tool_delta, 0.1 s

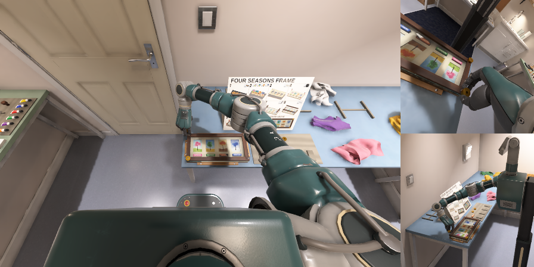R -63 642 361, 1 100 0, -11 0 -99, 16, tips 15 32 124, 24 62 125, 6 64 125, -11 43 56, -22 41 51. Base. Head 0 62. Camera 1493, 0 88 47, 100 0 0

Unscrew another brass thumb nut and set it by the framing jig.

R499494500500499538485t501511497i499497499m500493498r500500500l500500500
